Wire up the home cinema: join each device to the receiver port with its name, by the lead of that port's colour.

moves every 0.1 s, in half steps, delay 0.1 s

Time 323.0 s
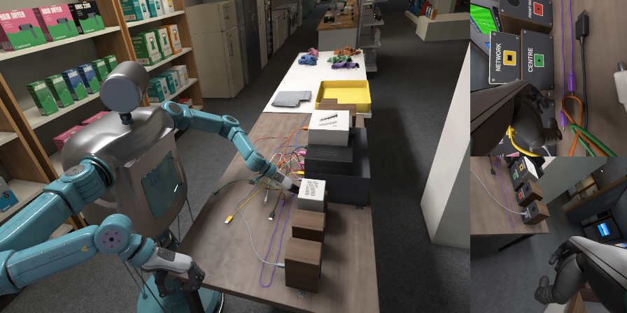C533 R452656342503596472599501513017t517524607i517569608m507544574e357612332 L542705488549578540437500578013t518473607i518433608m507456574e475650552

L506534505
L502524502
L498514498
hold
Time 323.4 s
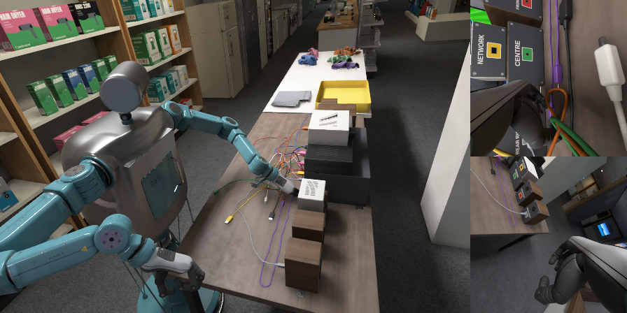C533 R452656342503596472599501513017t517524607i517569608m507544574e357612332 L544712490550578539439499579013t518473607i518433608m507456574e474652552

L500502500
hold
Lt500497500i500503500
Lt500495500i500505500
L502502502
L502500502i501505500
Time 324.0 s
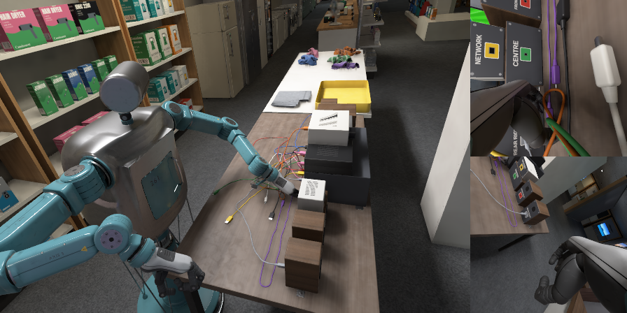C533 R451656342503596472599501513017t517524607i517569608m507544574e357612332 L544713490550578539439500579010t517471607i518435608m507456574e474652552

Li501505500
Lt500498500i500505500
L500498500t500497500i500505500
L495482492t501497498i501504498
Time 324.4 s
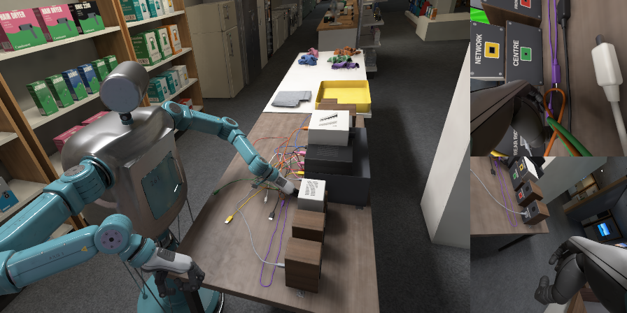C533 R452656342503596472599501513017t517524607i517569608m507544574e357612332 L544713490550578539439500579005t517468607i518441608m507456574e474652552

L493468485500502500500t502486492i503513492m500500497e510486501
L490466475500510498500t502484490i503514490e510482503
L488472471500520500500t501489493i502510494m500500497
L485480465500530500500t502487493i503512494m500500497
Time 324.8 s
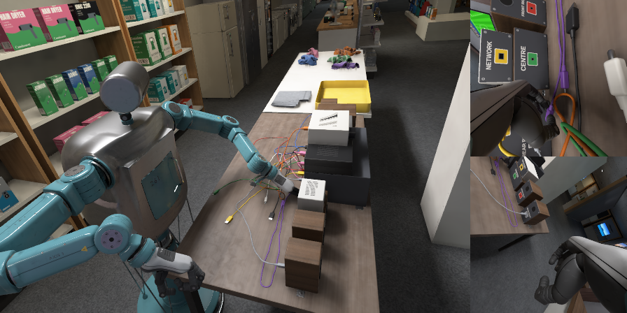C533 R452656342503596472599501513017t517524607i517569608m507544574e357613332 L543708487551577537441500581002t518466606i519443607m507456572e475650552

L483486461500538500500m500500497
L483488461500536500500m500500497
L485484467498530500500
L490464479498518500500m500500497
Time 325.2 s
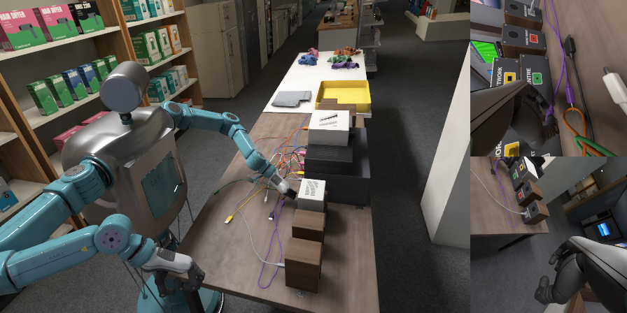C533 R452656342503596472599501513017t517524607i517569608m507544574e357612332 L540704478559577524463499593002t518466607i519444608m507456569e476647553

L493438493500510500500
L492416499500514502500
L488406499500522502500m500500497
L482402495500530500500t502485491i503513492
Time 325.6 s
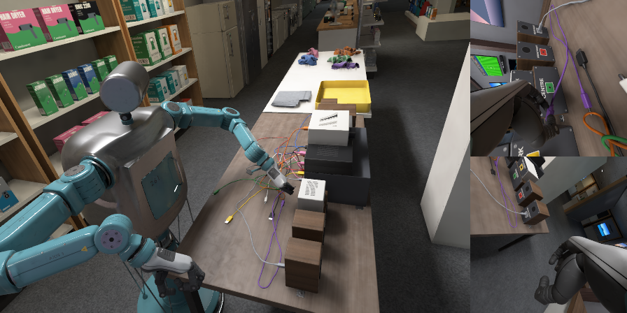C533 R452656342503596472599501513017t517524607i517569608m507544574e357612332 L538692475561578516474500597002t518466607i519444608m507456566e478640557

L475402494500534500500m500499498
L471404494500536500500t502483490i503514491m500499499
L467406493500538500500t502481488i504517489
L463408491500538502500t503478485i505519486
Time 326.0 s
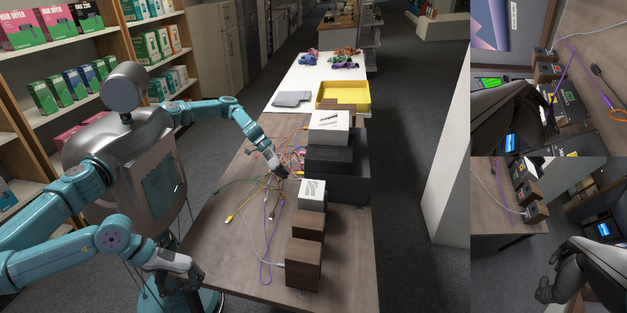C533 R452656342503596472599501513017t517524607i517569608m507544574e357612332 L533671473563577501498500600002t518466607i519444608m507455563e477628563

L459410489500536502500t503476483i505521484
L451416488500532500500t504473481i506523482e497460510
L447426486500528500500t504472479i506524480
L451448486500520502500
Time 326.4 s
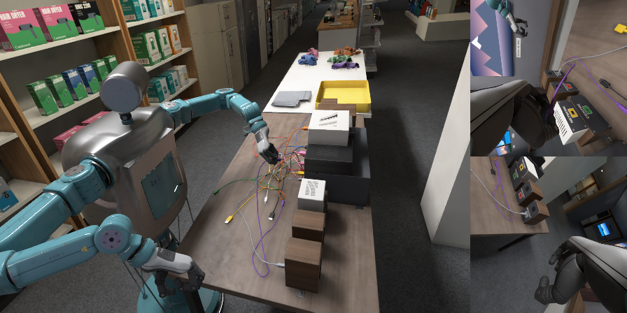C533 R452656342503596472599501513017t517524607i517569608m507544574e357613332 L524652471562577485524500597002t518466607i519443608m507455563e476618567

L459470489500512502500
L475488494t504474480i506524481
Lt503477484i505521485m500499498
Lt503481487i504518488
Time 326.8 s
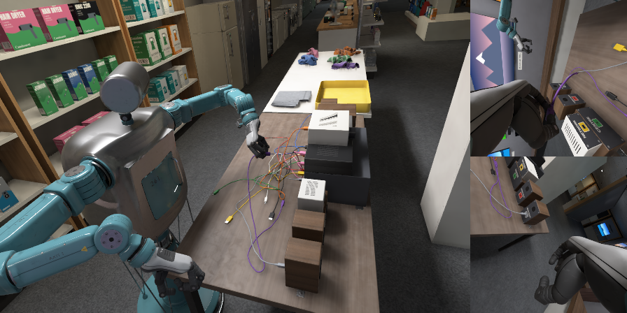C533 R452656342503596472599501513017t517524607i517569608m507544574e357613332 L515644468559578479534500594001t518466607i519443608m507455563e476615567

Lt502485490i503514491m500499498
L500500500t502487491i503512492
Lm500501501
hold
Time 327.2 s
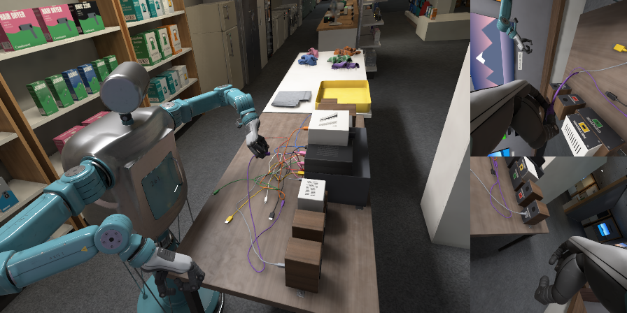C533 R452656342503596472599501513017t517524607i517569608m507544574e357613332 L515644468559578479534500594002t518466607i518443608m507454561e476615567

B500502500
B500509500
B500519500
B500528500
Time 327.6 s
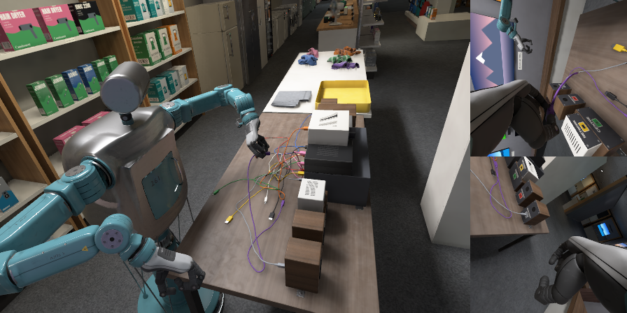C533 R452656343503596473599501513017t517524607i517569608m507544574e357613333 L515644469559578479534500594002t518466607i518443608m507455562e477615568

B500537500
B500545500
B500551500
B500557500
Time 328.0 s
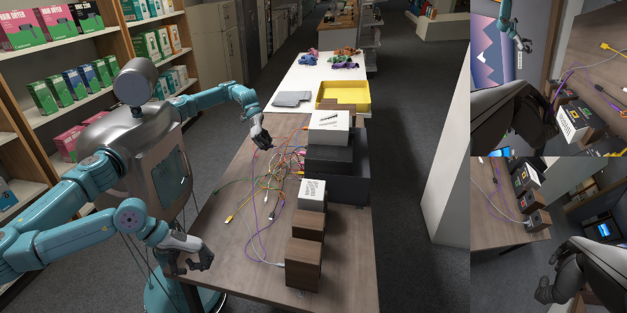C533 R457656357503596473599501513017t517524607i517569608m507544574e363613348 L521644484559578479534500594002t518466607i518443608m507455562e482615583

B500562500
B500565500
B500567501
B500567501
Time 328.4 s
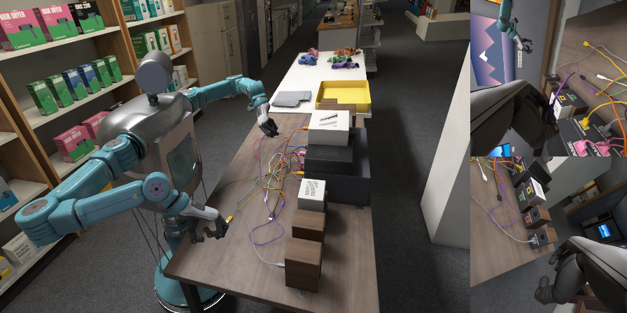C533 R466656383503596472599501513017t517524607i517569608m507544574e372613373 L530644509559578479534500594002t518466607i519443608m507455562e491615608

B500566500
B500564500
B500560500
B500555500
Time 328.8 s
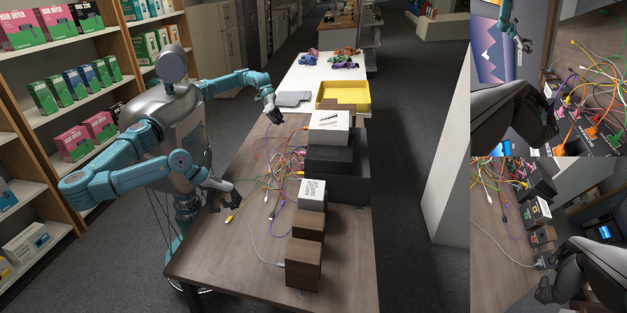C533 R477656411503596472599501513017t517524607i517569608m507544574e382613401 L540644537559578479534500594002t518466607i519443608m507455562e501615636

B500549500
B500542500
B500534500
B500525500
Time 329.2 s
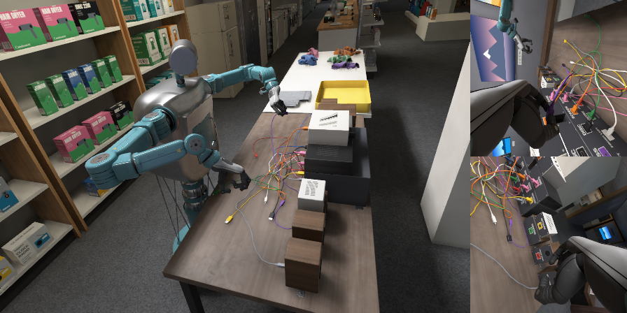C533 R484655432503596472599501513017t517524607i517569608m507544574e390613422 L548644559559578479534500594002t518466607i519443608m507455562e508615657

B500516500
B500507500
hold
hold
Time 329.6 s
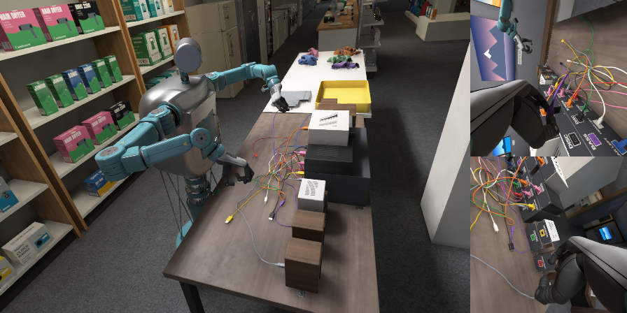C533 R487655440503596472599501513017t517524607i517569608m507544574e392613429 L550644566559578479534500594002t518466607i519443608m507455562e511615665

B500500500
hold
L504512500
L511534493
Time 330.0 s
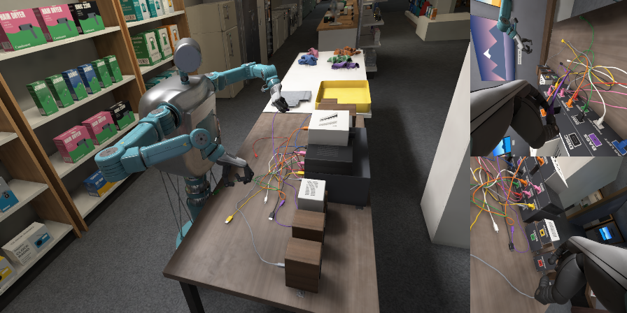C533 R487656439503596472599501513017t517524607i517569608m507544574e392613429 L550644566559578479534500594002t518466607i519443608m507455562e511615665

L523560490
L531582487
L535596485
L537598483t501484490i503515490m500500501
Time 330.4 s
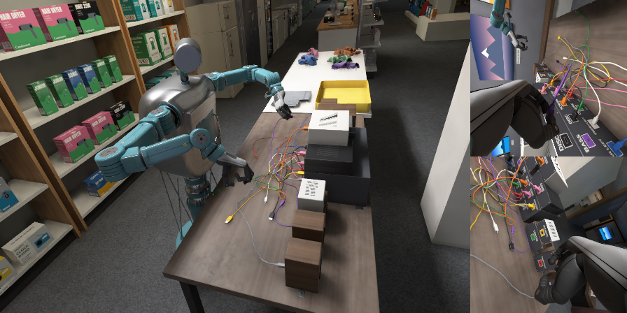C533 R487656439503596472599501513017t517524607i517569608m507544574e392613429 L555656564559578479534500594002t518466607i519443608m507455562e512620663

L533590485t502481488i504517488
L525570488t502479486i504520486
L515546493t503476483i505522483e507512485
L506520498
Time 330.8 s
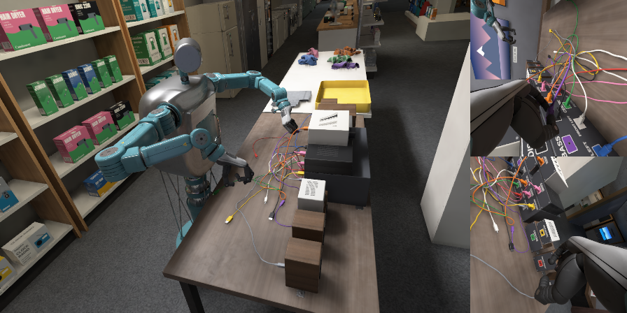C533 R487656439503596472599501513017t517524607i517569608m507544574e392613429 L562674561559578479534500594002t517466607i519443608m507455563e515628657

Lt503479487i504519487m500499499
L500500500500498500500t502483489i503516490m500499498
Lt502487492i503512493
hold
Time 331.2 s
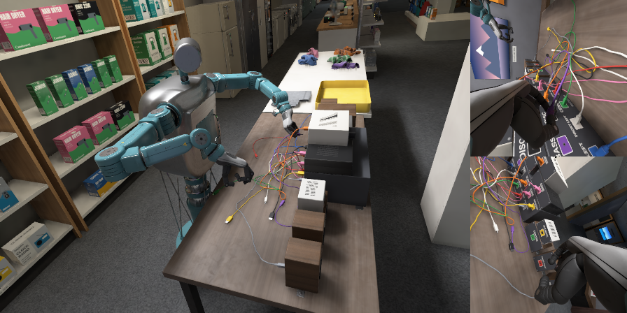C533 R487656439503596472599501513017t517524607i517569608m507544574e392613429 L563677561559578479534500594002t517466607i519443608m507454562e515628657

Lm500501501
hold
hold
L510506505500504500500
L523514510500506502500
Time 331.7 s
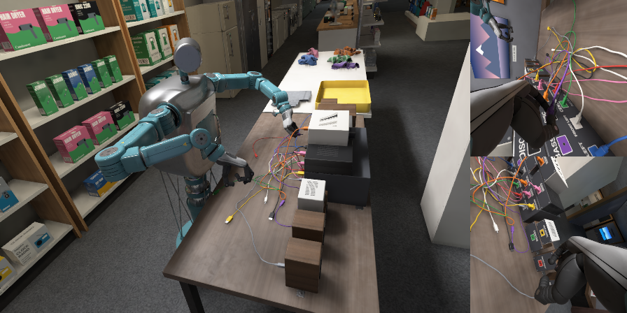C533 R487656439503596472599501513017t517524607i517569608m507544574e392613429 L563677560559578479533500594002t517466607i518443608m507455562e515628657

L531522512500510504500
L533524513500512502500
L531526512500510502500
L525528508500508502500
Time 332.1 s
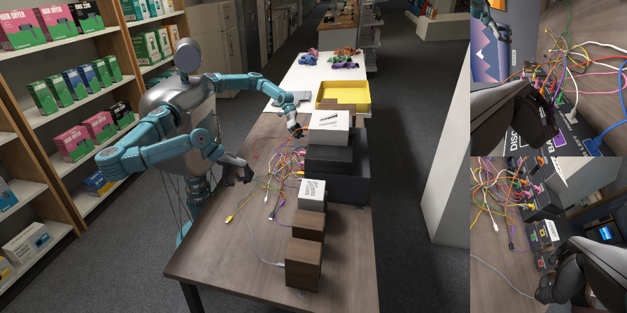C533 R487656439503596472599501513017t517524607i517569608m507544574e392613429 L568681563556579475540500592002t517466607i518443608m507455562e516630655

L520526502500506502500
L516522497
L514514495502500500500
L514506495502500500500
